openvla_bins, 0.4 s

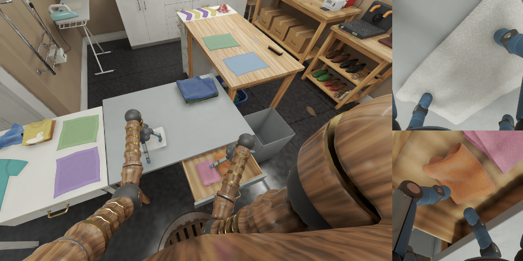R 229 186 1017, -3 47 88, -34 -84 43, 38, tips 0 -29 179, 146 0 158, 0 29 179, -145 0 159. L -328 84 1080, 0 55 83, -97 22 -14, 150, tips 0 85 179, 144 0 160, 0 -85 179, -144 0 160. Base. Head -20 56. Camera 1766, 0 -56 -83

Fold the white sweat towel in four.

129 123 127 128 128 128 73 128 119 128 128 128 128 128 137 128 128 128 128 133 130 129 128 128 128 191 128 128 128 128 128 128 128 128 128 128 128 128 128 128 128 128 128
